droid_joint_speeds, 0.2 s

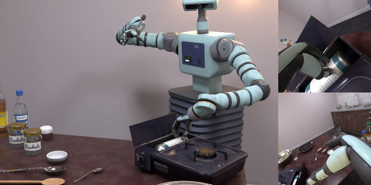R joints 77 67 -43 131 -137 64 -75, 449 -37 468, 9 88 -47, 99 -12 -3, 81, tips 13 -10 103, 18 89 104, 3 90 105. L joints 19 61 -15 85 125 -79 -57, 457 361 94, 16 -8 -98, -22 97 -12, 14, tips 13 -27 105, 18 -54 106, 3 -52 105. Torso joints 270. Camera 1389 1500 615, -52 -82 -22, -85 53 1

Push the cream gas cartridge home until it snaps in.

[0.00, 0.00, 0.00, 0.00, 0.00, 0.00, 0.00, 0.00, 0.000, 0.000, 0.000, 0.000, 0.000, 0.000, 0.000, 0.000, 0.000, 0.27, 0.13, -0.42, 0.39, -0.71, 0.08, 0.70, 0.84, 0.000, 0.000, 0.000, 0.000, 0.000, 0.000, 0.000, 0.000, 0.000, 0.000]
